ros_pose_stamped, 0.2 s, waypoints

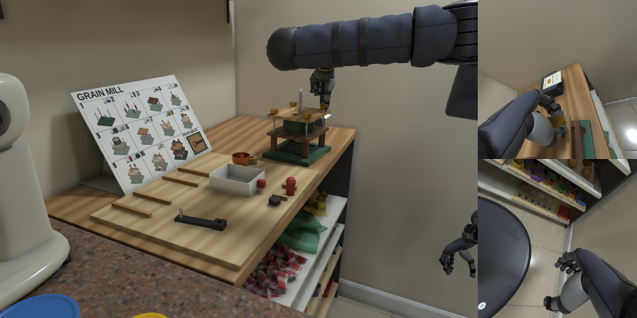R 96 -290 488, -37 0 -93, 93 0 -37, 60, tips 15 9 125, 21 84 126, 4 85 125, -12 85 122, -28 87 109. L 527 -15 1070, 0 1 -100, -65 76 1, 18, tips 17 -31 124, 23 -62 125, 5 -65 125, -10 -40 60, -21 -39 54. Camera -156 956 1308, 71 -61 -35, -65 -76 -1
right_pose: {position: {x: 0.0956, y: -0.2903, z: 0.4876}, orientation: {x: -0.695, y: -0.694, z: 0.133, w: 0.135}}
right_gripper: {position: 0.0603}
right_thumb: {thumb_x: 0.0150, thumb_y: 0.0092, thumb_z: 0.1245}
right_index: {index_x: 0.0210, index_y: 0.0844, index_z: 0.1257}
right_middle: {middle_x: 0.0041, middle_y: 0.0847, middle_z: 0.1254}
right_ring: {ring_x: -0.0124, ring_y: 0.0849, ring_z: 0.1217}
right_little: {little_x: -0.0275, little_y: 0.0867, little_z: 0.1094}
left_pose: {position: {x: 0.5270, y: -0.0151, z: 1.0699}, orientation: {x: -0.346, y: 0.938, z: 0.007, w: 0.002}}
left_gripper: {position: 0.0177}
left_thumb: {thumb_x: 0.0168, thumb_y: -0.0307, thumb_z: 0.1238}
left_index: {index_x: 0.0234, index_y: -0.0622, index_z: 0.1248}
left_middle: {middle_x: 0.0055, middle_y: -0.0646, middle_z: 0.1247}
left_ring: {ring_x: -0.0099, ring_y: -0.0402, ring_z: 0.0600}
left_little: {little_x: -0.0211, little_y: -0.0392, little_z: 0.0544}

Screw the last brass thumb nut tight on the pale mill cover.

right_pose: {position: {x: 0.0959, y: -0.2903, z: 0.4876}, orientation: {x: -0.695, y: -0.694, z: 0.133, w: 0.135}}
right_gripper: {position: 0.0601}
right_thumb: {thumb_x: 0.0152, thumb_y: 0.0090, thumb_z: 0.1245}
right_index: {index_x: 0.0210, index_y: 0.0837, index_z: 0.1256}
right_middle: {middle_x: 0.0040, middle_y: 0.0842, middle_z: 0.1254}
right_ring: {ring_x: -0.0125, ring_y: 0.0854, ring_z: 0.1217}
right_little: {little_x: -0.0275, little_y: 0.0865, little_z: 0.1094}
left_pose: {position: {x: 0.5288, y: -0.0141, z: 1.0709}, orientation: {x: -0.172, y: 0.985, z: 0.004, w: -0.001}}
left_gripper: {position: 0.0032}
left_thumb: {thumb_x: 0.0149, thumb_y: -0.0472, thumb_z: 0.1183}
left_index: {index_x: 0.0224, index_y: -0.0542, index_z: 0.1223}
left_middle: {middle_x: 0.0056, middle_y: -0.0556, middle_z: 0.1217}
left_ring: {ring_x: -0.0099, ring_y: -0.0414, ring_z: 0.0573}
left_little: {little_x: -0.0211, little_y: -0.0403, little_z: 0.0524}
